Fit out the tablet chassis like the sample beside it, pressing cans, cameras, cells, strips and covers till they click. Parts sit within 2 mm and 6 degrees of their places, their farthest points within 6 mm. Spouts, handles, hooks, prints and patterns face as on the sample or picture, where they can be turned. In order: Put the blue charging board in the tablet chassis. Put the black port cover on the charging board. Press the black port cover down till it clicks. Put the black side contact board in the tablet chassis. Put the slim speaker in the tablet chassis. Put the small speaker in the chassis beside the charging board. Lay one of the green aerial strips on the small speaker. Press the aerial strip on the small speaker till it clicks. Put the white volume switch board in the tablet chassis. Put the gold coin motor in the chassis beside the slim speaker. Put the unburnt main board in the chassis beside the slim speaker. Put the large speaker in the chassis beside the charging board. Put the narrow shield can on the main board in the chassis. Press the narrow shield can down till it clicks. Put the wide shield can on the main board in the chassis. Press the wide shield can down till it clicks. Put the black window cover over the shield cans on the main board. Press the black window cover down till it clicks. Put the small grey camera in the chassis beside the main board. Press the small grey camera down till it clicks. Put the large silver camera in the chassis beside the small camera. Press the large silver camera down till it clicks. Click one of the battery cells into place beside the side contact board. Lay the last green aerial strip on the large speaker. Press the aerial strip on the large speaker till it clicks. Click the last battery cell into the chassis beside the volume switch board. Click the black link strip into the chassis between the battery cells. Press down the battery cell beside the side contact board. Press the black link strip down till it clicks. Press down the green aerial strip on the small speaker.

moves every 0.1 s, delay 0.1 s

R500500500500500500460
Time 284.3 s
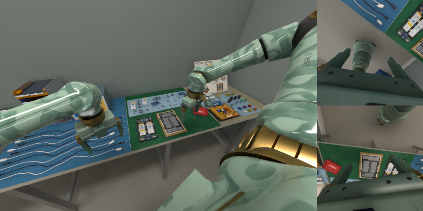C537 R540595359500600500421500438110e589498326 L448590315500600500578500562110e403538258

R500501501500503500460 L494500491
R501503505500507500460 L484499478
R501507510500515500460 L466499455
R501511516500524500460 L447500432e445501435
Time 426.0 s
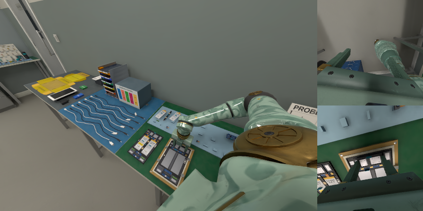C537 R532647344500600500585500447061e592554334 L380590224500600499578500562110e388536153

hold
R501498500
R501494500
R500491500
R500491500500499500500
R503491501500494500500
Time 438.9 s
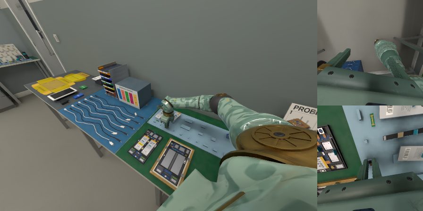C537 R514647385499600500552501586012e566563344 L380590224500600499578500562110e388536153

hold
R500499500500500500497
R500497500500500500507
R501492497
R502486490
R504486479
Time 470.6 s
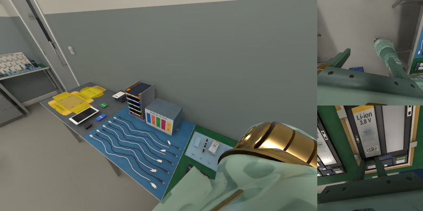C537 R573680268499600500585501447028e598577315 L378590227500600499578500562110e386537155

hold
R500497500
R500495500
R500495500
R500498500
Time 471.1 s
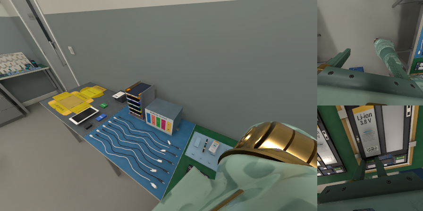C537 R573679268499600500585501447028e599577315 L378590227500600499578500562110e386537155

hold
R500500500500500500472
hold
hold
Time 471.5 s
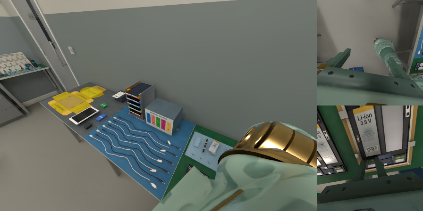C537 R573679268499600500585501447016e599576315 L378590227500600499578500562110e386537155

hold
hold
R500503500
R500506500
R500511500
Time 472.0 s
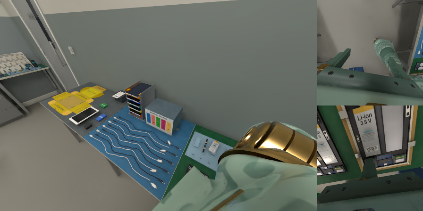C537 R573679268499600500585501447000e599577315 L378590227500600499578500562110e386537155

R501514500
R501515500
hold
R501509500
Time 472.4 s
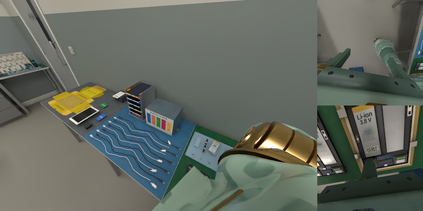C537 R573680268499600500585501447000e599577315 L378591227500600499578500562110e386537156

R501503501
R501502501
hold
hold
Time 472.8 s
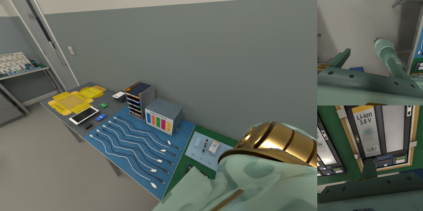C537 R573680268499600500585501447000e599577315 L378590227500600499578500562110e386537155

R500498500
R501492501500501500500
R503485507500504499500
R505482515500507499512
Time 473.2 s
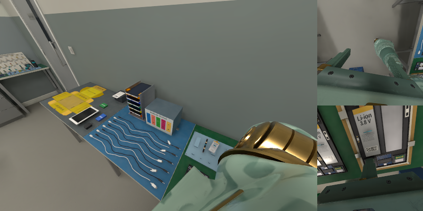C537 R573678268499600500584501446000e599576315 L378590227500600499578500562110e386537155

R508487527501513499500
R512494537502519498500
R515499546503523497500
R517500551503526497500
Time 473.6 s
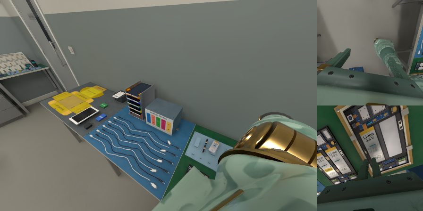C537 R577673280502600502571500429012e603566319 L378590227500600499578500562110e386537155

R518500553502527497500
R518500554502527497500
R517500554502527496500
R517500553501527496500
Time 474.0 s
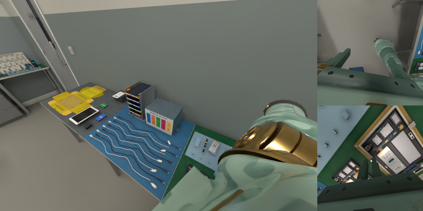C537 R584673302507600503538500408012e605555322 L378590227500600499578500562110e386537155

R517500553501527496500
R518500553501527496500
R518500553500527496500
R518500553500527496500
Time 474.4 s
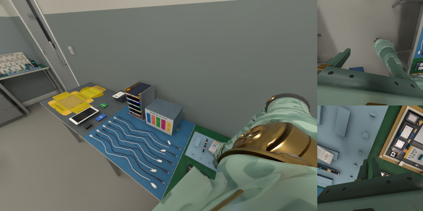C537 R589673322513599500505500400012e604550324 L378590227500600499578500562110e386537155

R518500553499527496500
R518500552499527496500
R517500552499528496500
R516500551498527496500
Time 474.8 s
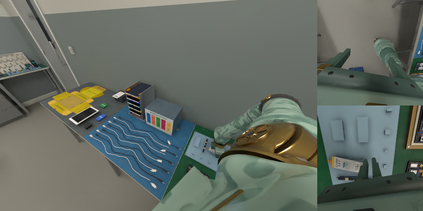C537 R598673348517598493462500408012e602552326 L378590227500600499578500562110e386537155

R513501544498523497500e479523512
R511502536499519498500
R508505525500514498500
R505507514500509499500
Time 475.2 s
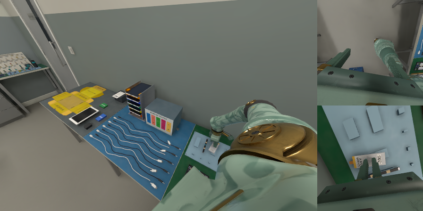C537 R603674365516597485435499424012e594561330 L378590227500600499578500562110e386537155

R503506506
R502502502
R501500500500500499500
hold
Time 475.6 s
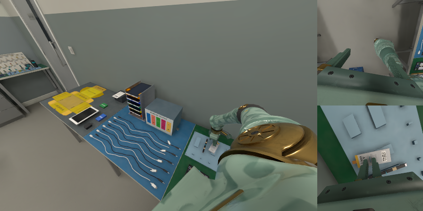C537 R604676368516597484431499427012e590567331 L378590227500600499578500562110e386537155

R500500500
hold
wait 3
R501503499
R501507498
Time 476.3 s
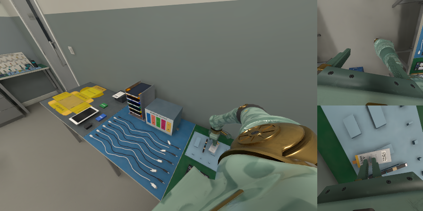C537 R604676368517597483431500427012e590567331 L378590227500600499578500562110e386537155

R501508498
R501506499
R501503500
hold
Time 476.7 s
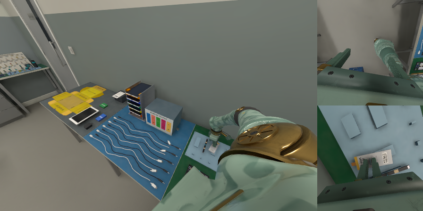C537 R604679367517597483431499427012e588570331 L378590227500600499578500562110e386537155

hold
R500500499
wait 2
R500500500500500500488
hold
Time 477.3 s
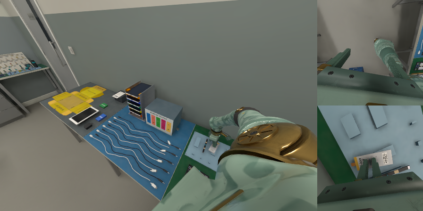C537 R604679367517597483431500427009e588570330 L378590227500600499578500562110e386537155

hold
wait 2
R500498500
R499495500
R499488495
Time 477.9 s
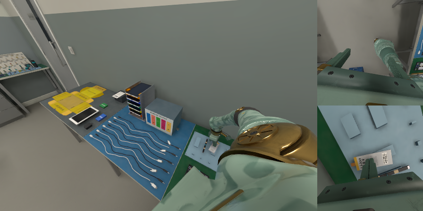C537 R604679367517597483431499427000e588570330 L378590227500600499578500562110e386537155

R499482486500499500500
R499485472500498499500
R498492460500498500500
R496497450499497500500
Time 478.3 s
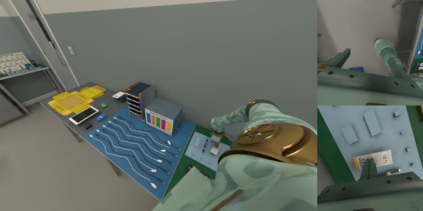C537 R603673359518597484433500426000e595560330 L378590227500600499578500562110e386537155

R496498446499497500500
R496499444499497500500
R496499444500497500500
R495500444500496500500
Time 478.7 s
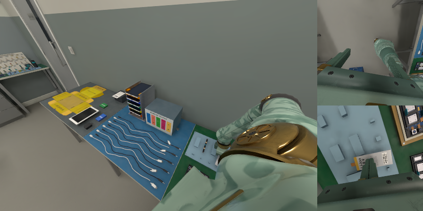C537 R602673337519597484436500423000e602552326 L378590227500600499578500562110e386537155

R495500444499496500500
R496499444499497500500
R496499445500497500500
R495500444500497501500
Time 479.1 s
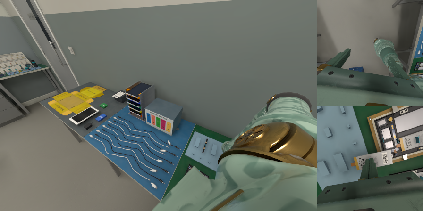C537 R601673317520597485439500420000e605549324 L378590227500600499578500562110e386537155

R495500445499497501500
R496499445499496500500
R495500446500496500500
R496501452500497500500
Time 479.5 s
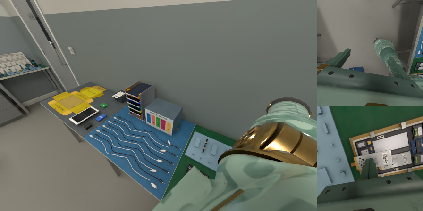C537 R599673290521597485444499417000e605553322 L378590227500600499578500562110e386537155

R496503461500498500500
R498507473e495520496
R499509484
R499506494
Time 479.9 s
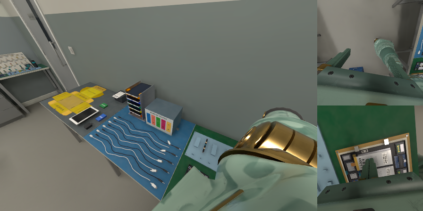C537 R598675276521597486446500416000e604561319 L378591227500600499578500562110e386537156

R500502498
hold
hold
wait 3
R500503500500499500500
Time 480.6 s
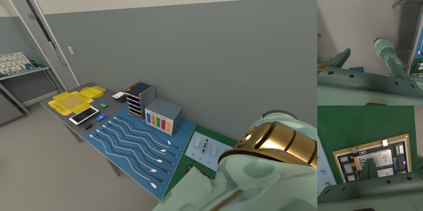C537 R598677275521597486446500416000e604564319 L378591227500600499578500562110e386537155

R500506500
R500507500500499500500
R500505500
R500504500
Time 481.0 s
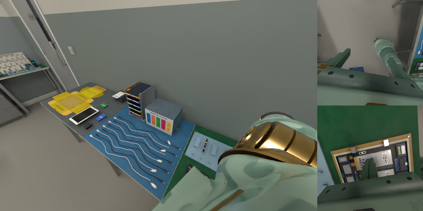C537 R598679275522597486447500415000e603566319 L378591227500600499578500562110e386537155

R500505500
R500509500
R500514500
R501516500
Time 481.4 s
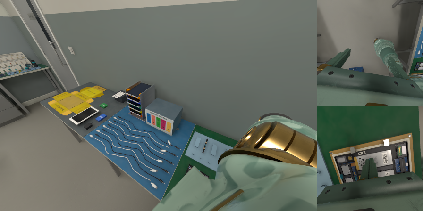C537 R598680275522597486447500415000e603567318 L378591227500600499578500562110e386537156

hold
R501511501
R501505501
R501504501
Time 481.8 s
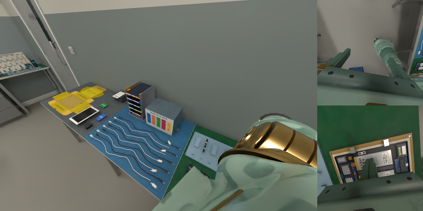C537 R598680275522597486447500415000e603567318 L378591227500600499578500562110e386537156

hold
hold
hold
R501502500500500500512
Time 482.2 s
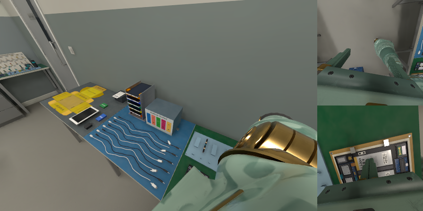C537 R598680275522597486447500415000e603567318 L378591227500600499578500562110e386537156

R500501500
R502498502
R501493503
R500485507501500501500
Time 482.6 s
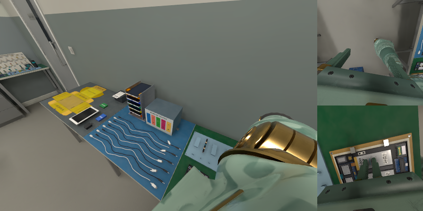C537 R598679275522597486447500415012e603566318 L378591227500600499578500562110e386537155

R498481515
R498486528501500502500
R496494540502500503500
R496499550502500503500
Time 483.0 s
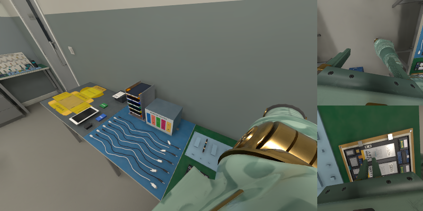C537 R597673281520597487447500415012e605558321 L378591227500600499578500562110e386537156

R495500554502501504500
R495500556503501504500
R494500556503501504500
R494500557503500504500
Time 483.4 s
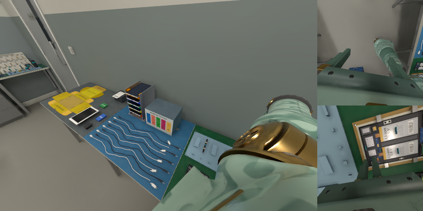C537 R594673305514599491446500416012e605551323 L378591227500600499578500562110e386537155

R494500557503500504500
R495500557502500504500
R495500556502500504500
R494501555503500504500
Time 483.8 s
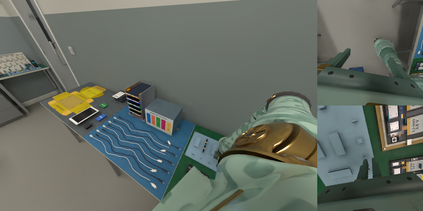C537 R592673330508600494446500416012e604548324 L378591227500600499578500562110e386537155

R493501555503501504500
R494500556503501503500
R494500555502500504500
R496502547502500503500
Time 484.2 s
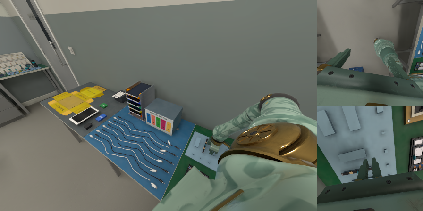C537 R589673350503600498445500416012e601552327 L378591227500600499578500562110e386537155

R496504539502500503500
R497507527502500502500
R498510516
R499507506
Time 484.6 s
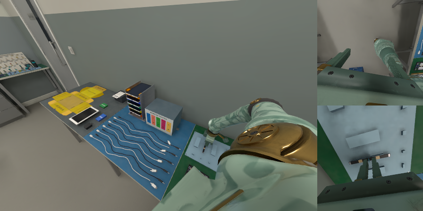C537 R588675368499600501445500416012e596559329 L378591227500600499578500562110e386537155

R500503502
hold
hold
hold
hold
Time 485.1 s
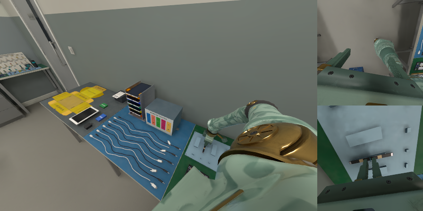C537 R587677369499600501445500416012e595561330 L378591227500600499578500562110e386537155

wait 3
R500503499
R500507499
R500508500e494506503
R501506500
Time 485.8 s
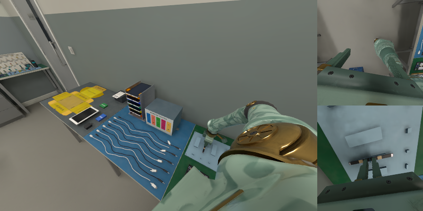C537 R587678369499600501445500416012e594562330 L378591227500600499578500562110e386537155

R500503500
hold
R500500500
hold
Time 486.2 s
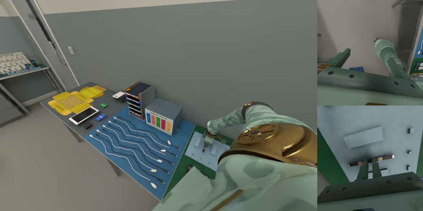C537 R588680369499600501445500416012e593563330 L378590227500600499578500562110e386537155

hold
R500500500500500500488
hold
hold
hold
